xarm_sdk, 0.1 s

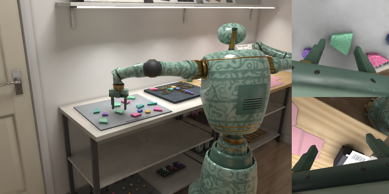R 399 -401 152, 0 0 -100, -87 49 0, 110. L 236 668 49, 0 0 -100, -41 -91 0, 66. Base. Camera -1272 910 638, 91 -25 -32, -26 -97 0
right.set_servo_cartesian([398.8, -401.2, 152.4, -179.9, 0.2, -119.4])
right.set_gripper_position(850)
left.set_servo_cartesian([236.0, 668.3, 48.6, -179.9, 0.1, -24.2])
left.set_gripper_position(508)
base.move(0.0, 0.0, 0.0)

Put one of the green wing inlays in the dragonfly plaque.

right.set_servo_cartesian([398.9, -401.0, 152.3, -179.9, 0.2, -119.4])
left.set_servo_cartesian([236.0, 667.5, 33.2, -180.0, 0.0, -24.7])
base.move(0.0, 0.1, 0.0)
